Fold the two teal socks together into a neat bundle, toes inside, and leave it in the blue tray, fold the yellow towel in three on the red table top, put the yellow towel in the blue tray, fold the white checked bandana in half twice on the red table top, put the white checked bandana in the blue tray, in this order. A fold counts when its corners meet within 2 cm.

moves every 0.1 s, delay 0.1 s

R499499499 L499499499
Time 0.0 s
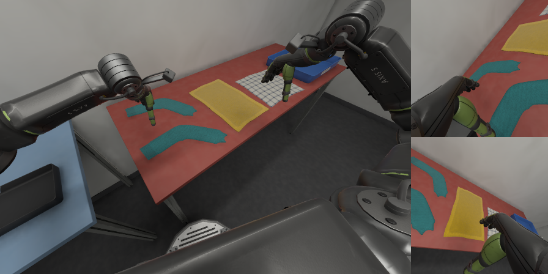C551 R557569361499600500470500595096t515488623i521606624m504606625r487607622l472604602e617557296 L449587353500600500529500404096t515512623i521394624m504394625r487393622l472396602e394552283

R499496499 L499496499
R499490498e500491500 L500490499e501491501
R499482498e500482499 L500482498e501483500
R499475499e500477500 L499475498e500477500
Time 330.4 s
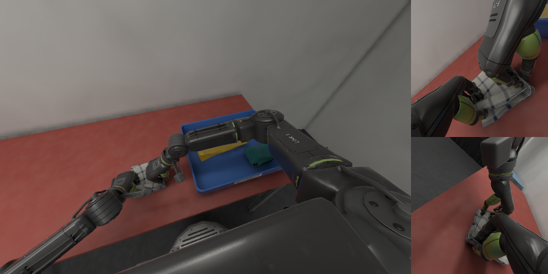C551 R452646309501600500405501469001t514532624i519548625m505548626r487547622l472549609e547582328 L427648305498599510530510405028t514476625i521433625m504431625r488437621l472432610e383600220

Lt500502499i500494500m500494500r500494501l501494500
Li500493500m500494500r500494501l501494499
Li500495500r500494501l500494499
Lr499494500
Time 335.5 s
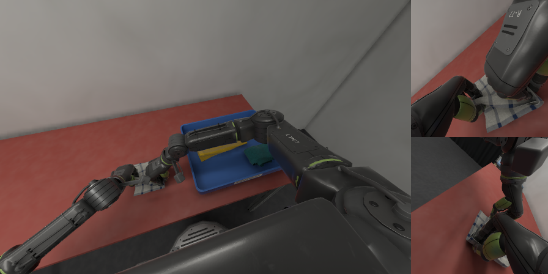C551 R452646309501600500405501470001t514533624i519549625m505548626r487547622l472549609e547582328 L426644310499600503531503405001t517459622i521442625m504443624r487446622l472444609e383601226

hold
Li500509497r500501500
L501499499
L501499497t500495498i500503499m500499500r500495500l500495501
L501498495499500500500t499510501i500492500m500490500r500488500l499488501
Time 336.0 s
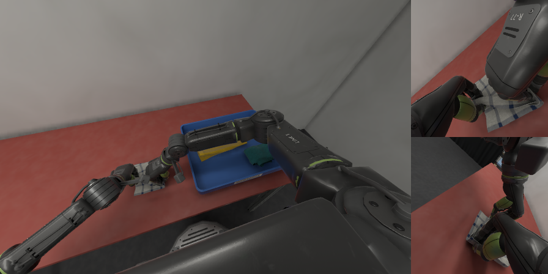C551 R452646309501600500405501469001t514533624i519549625m505548626r487547622l472549609e547582328 L426644309499600503531503405001t517459622i521442625m504443625r487445622l472443609e383601226

L501498495t498520502i500485501m500485501r500484500l500485500
L502498495t498522502i500484501m500485501l501485499
L502499494t499514501r500490500
L502499494499500500500l500494500
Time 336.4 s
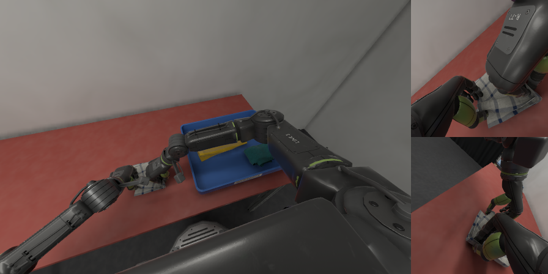C551 R452646309501600500405501469001t514533624i519549625m505548626r487547622l472549609e547582328 L426644307499600502531502405038t515480624i521426626m504426626r487429622l473425609e382600225

L502498495l500498500
L502498495
L502498494
L502498494499500500500
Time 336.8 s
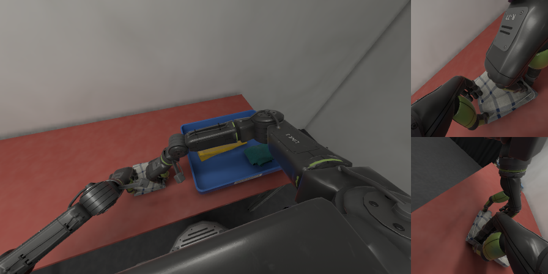C551 R452646309501600500405501469001t514533624i519549625m505548626r487547622l472549609e547582328 L426643305499600501531501405041t515481624i521425626m504425626r487426622l472423609e382599224

L502498495
L502499495
L502499495
L501496495499501500500
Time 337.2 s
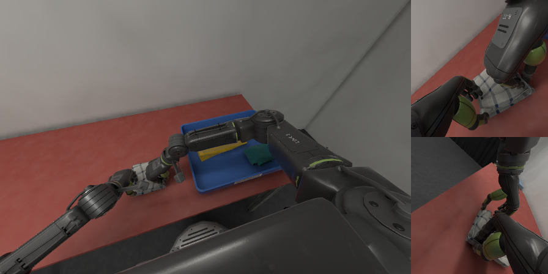C551 R452646309501600500405501469001t514533624i519549625m505548626r487547622l472549609e547582328 L427643303499600500531501405041t515481624i521425626m504425626r487426622l472423609e381599223

L498484497499504500500
L495473500500507500500
L494473505500511500500
L494479510500514500500
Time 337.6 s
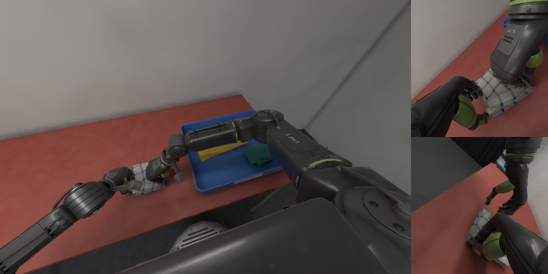C551 R452646309501600500405501469001t514533624i519549625m505548626r487547622l472549609e547582328 L425635303499600500521500402041t515481624i521425626m504425626r487426622l472423609e377593223

L494486514500516500500
L495491515500516500500
L495494515499516499500
L495494515500516499500
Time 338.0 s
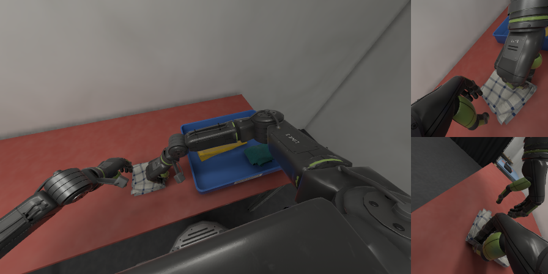C551 R452646309501600500405501469001t514533624i519549625m505548626r487547622l472549609e547582328 L422630310500600499496499400041t515481624i521425626m504425626r487426622l472423609e374587225

L495493515500515500500
L496494514500515500500
L497494515500516500500
L497494514500516500500
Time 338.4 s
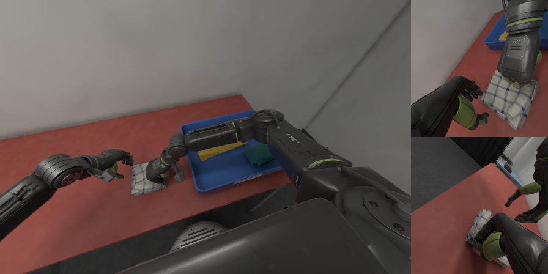C551 R452646309501600500405501469001t514533624i519549625m505548626r487547622l472549609e548582328 L420628317500600499473499404041t515481624i521425626m504425626r487426622l472423609e373584228

L500496513501516500500
L504497512501516500500
L507499511500516500500
L509499510500516500500
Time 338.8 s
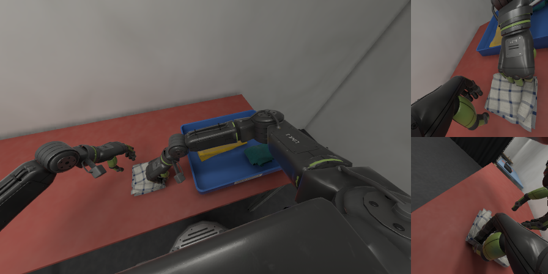C551 R452646309501600500405501469001t514533624i519549625m505548626r487547622l472549609e548582328 L420627323500600500450500413041t515481624i521425626m504425626r487426622l472423609e374584234

L510500510500516500500e504501518
L510500510500516500500
L510500510500516500500
L511500509500516500500
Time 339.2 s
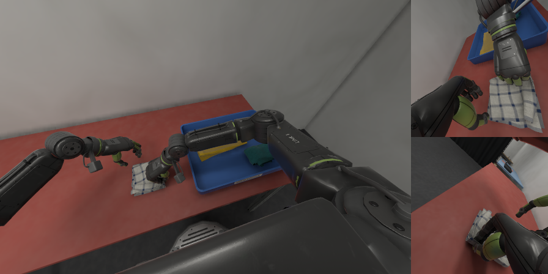C551 R452646309501600500405501469001t514533624i519549625m505548626r487547622l472549609e548581328 L424627327500600500430500428041t515481624i521425626m504425626r487426622l472423609e376585242

L510500509500515500500
L510500510500515500500
L513500510500516500500
L518502509500516500500
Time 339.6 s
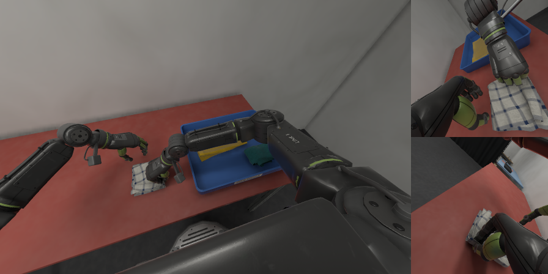C551 R452646309501600500405501469001t514533624i519549625m505548626r487547622l472549609e548581328 L429628332500600500415500447041t515481624i521425626m504425626r487426622l472423609e380587251

L523503509500515500500
L526504508500514501500
L525503506500511501500
L520503504500508500500
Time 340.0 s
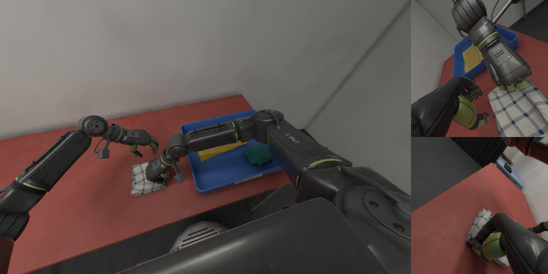C551 R452646309501600500405501469001t514533624i519549625m505548626r487547622l472549609e547581328 L439630335499600500406499466041t515481624i521425626m504425626r487426622l472423609e387589261

L511501502500504500500
hold
L501499499500500500500
hold
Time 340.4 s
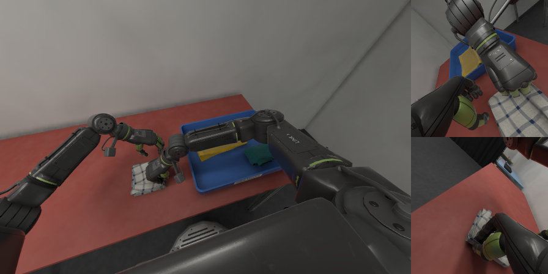C551 R452646308501600500405501469001t514533624i519549625m505548626r487547622l472549609e547581328 L442631336499600500405499469041t515481624i521425626m504425626r487426622l472423609e389589263

R500497499 L501498499
R498488498 L499492498
R495478497 L497485498
R493473497 L495482497501500499500
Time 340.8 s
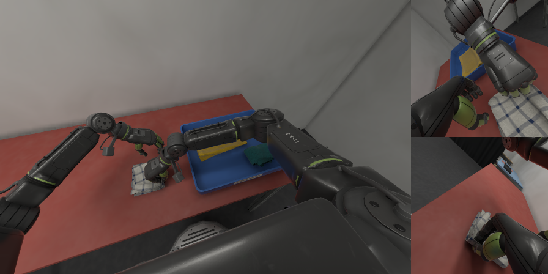C551 R451641308501600500405501469001t514533624i519549625m505548626r487547622l472549609e546579329 L441628336499600500405499469041t515481624i521425626m504425626r487426622l472423609e388588263

R491473496 L494483496
R489473496 L493482496
R488475496 L493482496
R489478496 L493484496
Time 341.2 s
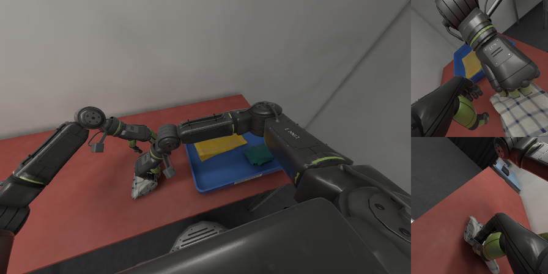C551 R446630307501600501405501469001t514533624i519549625m505548626r487547622l472549609e542574330 L438620334500600501405500469041t515481624i521425626m504425626r487426622l472423609e385585261

R490480496 L494487496
R495488498 L497491497
hold
hold
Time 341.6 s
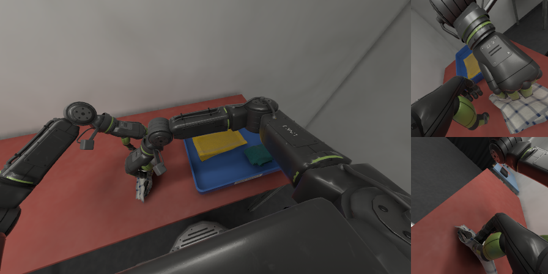C551 R443625306501600500405501470001t514533624i519549625m505548626r487547622l472549609e539572330 L436617333500600500405500469041t515481624i521425626m504425626r487426622l472423609e384584261

hold
hold
L503503501496501499500
L506508501493503498500
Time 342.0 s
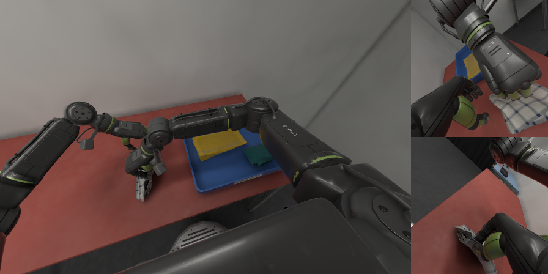C551 R443625306501600500405501470001t514533624i519549625m505548626r487547622l472549609e539572330 L436617334501600498405500470041t515481624i521425626m504425626r487426622l472423609e385584262

R501499499 L509510502492503498500
L509510502492503499500
L508509502491504498500
L508509501491504498500
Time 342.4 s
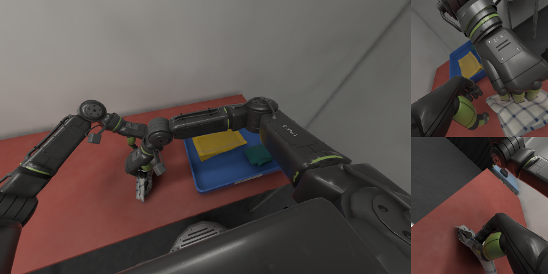C551 R443625306501600500405501470001t514533624i519549625m505548626r487547622l472549609e539572330 L439622334504599485403500475041t515481624i521425626m504425626r487426622l472423609e390585268

L508509501492503498500
L508509502492503498500
L507509502493503499500
L506507501494502499500
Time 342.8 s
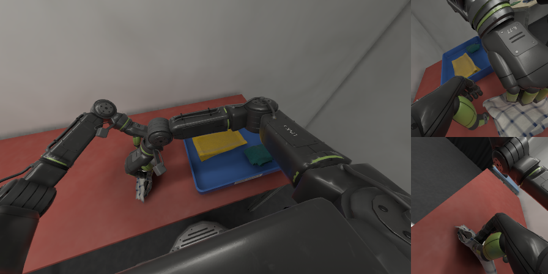C551 R443625306501600500405501470001t514533624i519549625m505548626r487547622l472549609e539572330 L442627335505596472402500480041t515481624i521425626m504425626r487426622l472423609e396586274

L504503500
hold
L501499499500500500500
hold
hold
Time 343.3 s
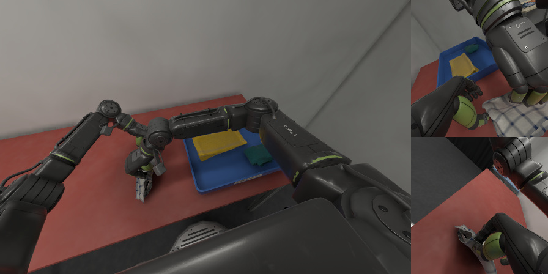C551 R443625306501600500405501470001t514533624i519549625m505548626r487547622l472549609e539572330 L443628335506595469402500481041t515481624i521425626m504425626r487426622l472423609e398586275

L501499497499502499500
L500499495497504497500
L500499495497505496500
L500500495497505495500
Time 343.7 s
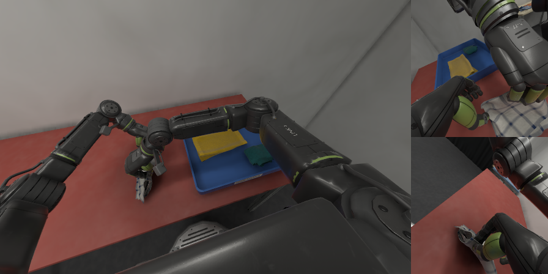C551 R443625306501600500405501470001t514533624i519549625m505548626r487547622l472549609e539572330 L443628333508594466401502485041t515481624i521425626m504425626r487426622l472423609e399586276

L500501494496505496500
L501503493496504496500
L501507492498503497500
L502510492498502498500
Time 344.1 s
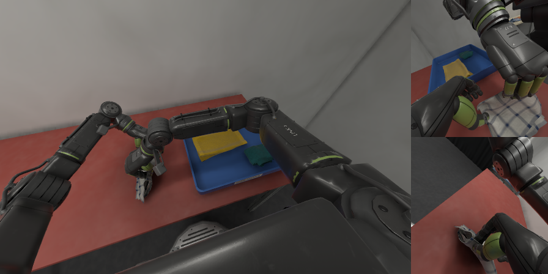C551 R443625306501600500405501470001t514533624i519549625m505548626r487547622l472549609e539572330 L443629331511591461401508491041t515481624i521425626m504425626r487426622l472423609e401587277

L502507495
L501501498500501500500
L501499499
hold
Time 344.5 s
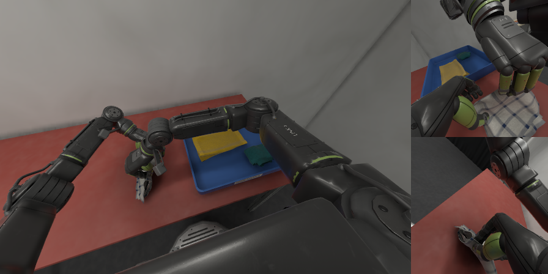C551 R443625306501600500405501470001t514533624i519549625m505548626r487547622l472549609e539572330 L443632329512591460401510493041t515481624i521425626m504425626r487426622l472423609e401588277

Lt500495500i500505500m500506500r500506500l500505500
hold
Lt500495500i500506500m500506500r500506500l500505500
Lt500496500i500506500m500506499r500506500l500505500
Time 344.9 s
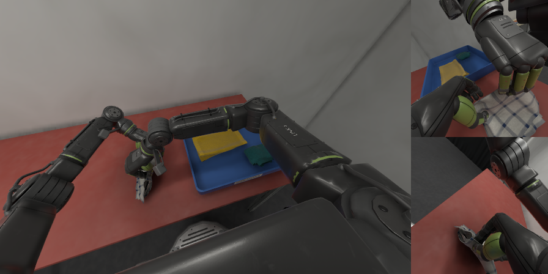C551 R443625306501600500405501470001t514533624i519549625m505548626r487547622l472549609e539572330 L443632329511591460401509493031t515476624i521430626m504431626r487431622l472428609e401588277

Lt500496500i500506500m500506500r500506500l500505500
Lt500496500i500506500m500506500r500506499l500505500
Lt500496500i500506500m500505500r500506499l500505500
Lt500496500i500506500m500506500r500506500l500505500
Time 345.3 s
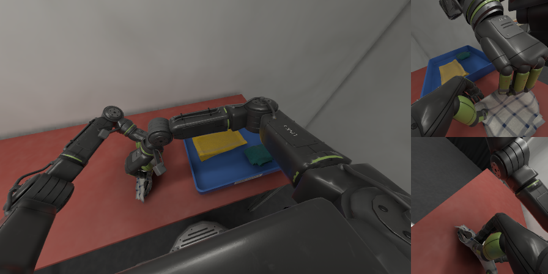C551 R443625306501600500405501470001t514533624i519549625m505548626r487547622l472549609e539572330 L443632329511591460401510493019t515472624i521438626m504438626r487439621l472435609e401588277

Lt500496500i500506500m500506500l500505500
Lt500495500i500506500m500506500r500505500l500505500
Lt500495500i500506500m500506500r500506500l500505500
Lt500495500i500506500m500506500r500506500l500505500
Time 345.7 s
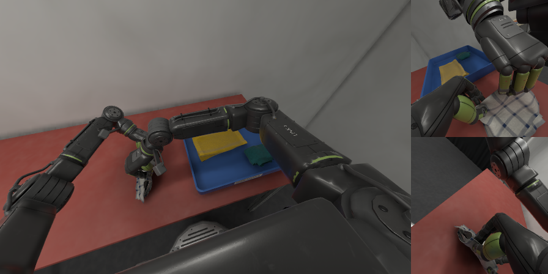C551 R443625306501600500405501470001t514533624i519549625m505548626r487547622l472549609e539572330 L443632329511591460401510493006t515467624i521445626m504445626r487445622l472441609e401588277

Lt500495500i500507499m500506499r500505500l501506500
Lt500495500i500507498m500506499r500506500l501506500
Lt500494499l500506500
Lt500494499l500505500
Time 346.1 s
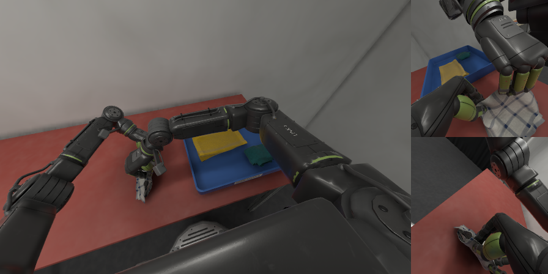C551 R443625306501600500405501470001t514533624i519549625m505548626r487547622l472549609e539572330 L443632329511591460401510493000t515465625i522450626m504450626r487452622l472448609e401588277

Lt501489497i499505498m500503498
Lt501482494i498510497m500505497
Lt502476491i498513495m501507496
hold
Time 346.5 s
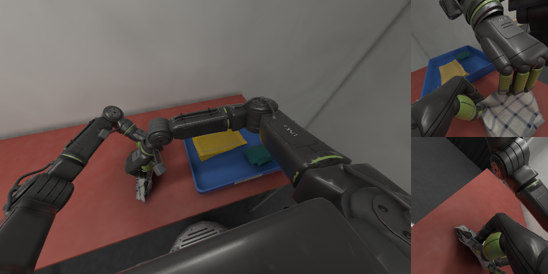C551 R443625306501600500405501470001t514533624i519549625m505548626r487547622l472549609e539572330 L443632329511591460401510493000t515464625i520450626m504450626r487453622l472451609e401588277

hold
hold
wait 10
R502495499 L500493498503498502500e491495495
R502492498 L500486497507495503500
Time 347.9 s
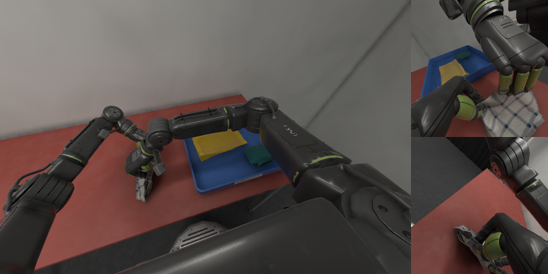C551 R443625306501600500405501470001t514533624i519549625m505548626r487547622l472549609e539572330 L443631329511592462401509492000t515464625i520450626m504450626r487453622l472451609e400588276

R502490498 L499483497509494504500
R503490497 L499483496509494504500
R503490498e502492502 L499482496510494504500
R503490499 L499483497510494504500
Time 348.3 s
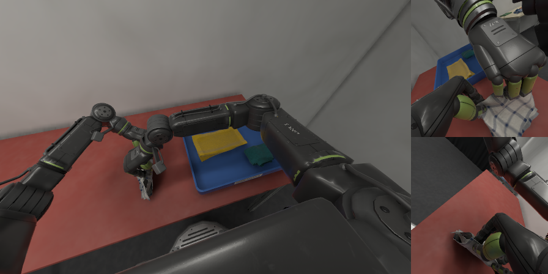C551 R444621305501600500405501470001t514533624i519549625m505548626r487547622l472549609e540569331 L442624329508597476401504484000t515463625i520450626m504450626r487453622l472451609e391586269

R503489499 L500483497509494504500
R504489498 L501484497509494504500
R507489497 L503483496509494505500
R512488497 L508482496509494504500
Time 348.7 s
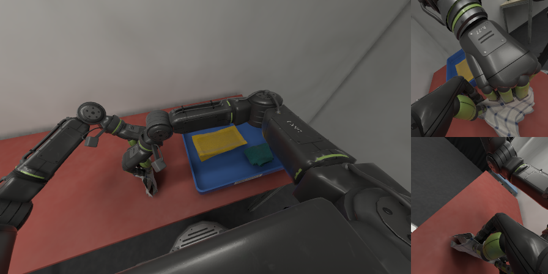C551 R445617305501600500405501470001t514533624i519549625m505548626r487547622l472549609e541567332 L442618328503599490403501475000t515463625i520450626m504450626r487453622l472451609e386584263

R521487496499499500500 L518481496508495503500
R529488495 L526483495506496503500
R533490496500500500500 L532487495
R534491496 L534491496
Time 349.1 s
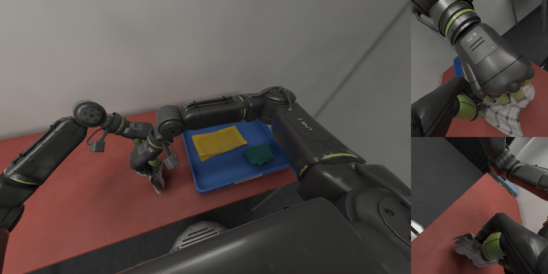C551 R456612304501600500405500469001t514533624i519549625m505548626r487547622l472549609e551565333 L451611327499600499405499469000t515463625i520450626m504450626r487453622l472451609e386583264

R535493498 L535493498500500500500
R533495500e532495497 L534495500
R529497502e530496496 L530496502
R524498503e524498495 L524497504
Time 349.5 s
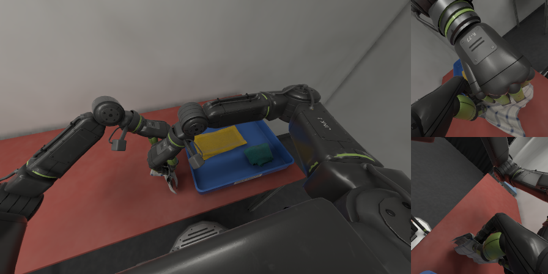C551 R470610304500600500405500469001t514533624i519549625m505548626r487547622l472549609e565563331 L465609327499600499405499470000t515463625i520450626m504450626r487453622l472451609e392584271

R514498502e515498497 L513498503
hold
hold
hold
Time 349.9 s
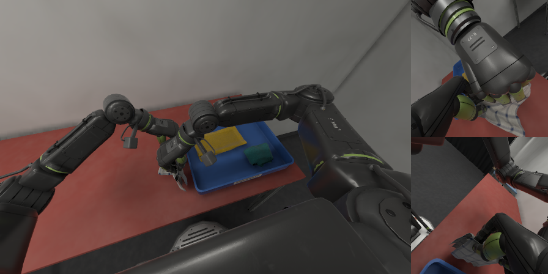C551 R473610304501600500405500469001t514533624i519549625m505548626r487547622l472549609e569562331 L468609328499600499405499469000t515463625i520450626m504450626r487453622l472451609e394584273

hold
hold
L501499499
R499499499
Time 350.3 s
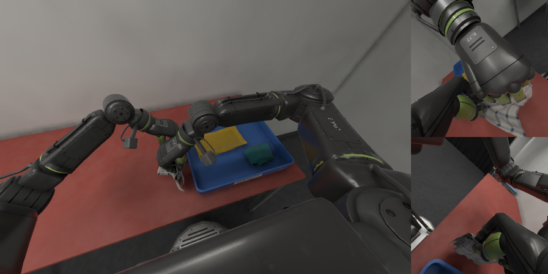C551 R473610304501600500405501469001t514533624i519549625m505548626r487547622l472549609e569562331 L468609328499600499405499469000t515463625i520450626m504450626r487453622l472451609e394584273

hold
hold
hold
hold
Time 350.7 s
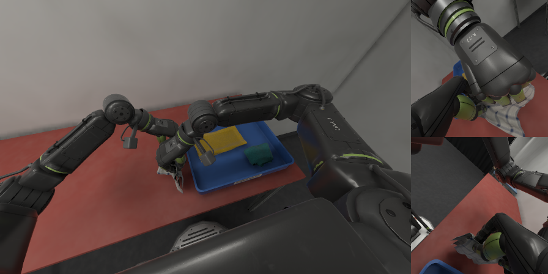C551 R473610305501600500405501469001t514533624i519549625m505548626r487547622l472549609e568562331 L469609328499600499405499470000t515463625i520450626m504450626r487453622l472451609e394584273

hold
hold
hold
hold
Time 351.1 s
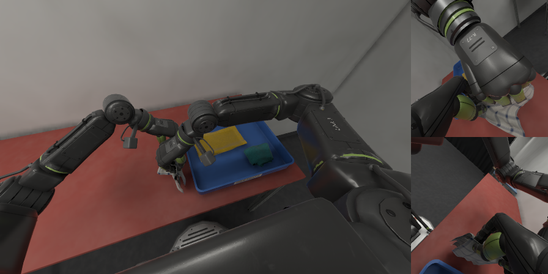C551 R473610304501600500405501469001t514533624i519549625m505548626r487547622l472549609e568562331 L469609328499600499405499470000t515463625i520450626m504450626r487453622l472451609e394584273

hold
hold
hold
hold
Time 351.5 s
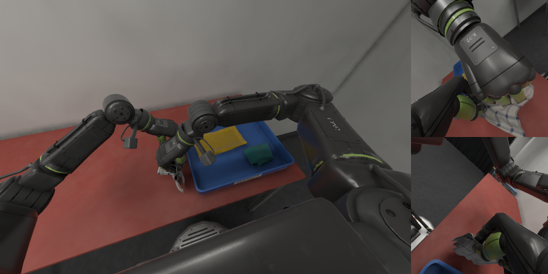C551 R473610304501600500405501469001t514533624i519549625m505548626r487547622l472549609e568562331 L469609328499600499405499470000t515463625i520450626m504450626r487453622l472451609e394584273

hold
hold
hold
hold
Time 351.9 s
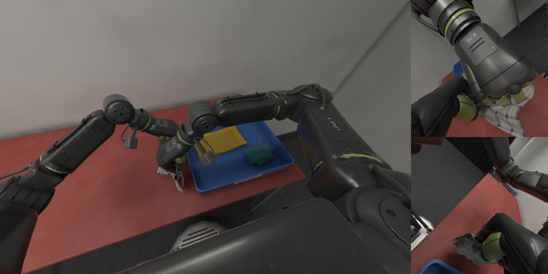C551 R473610304501600500405501469001t514533624i519549625m505548626r487547622l472549609e568562331 L469609328499600499405499470000t515463625i520450626m504450626r487453622l472451609e394584273

hold
hold
hold
hold
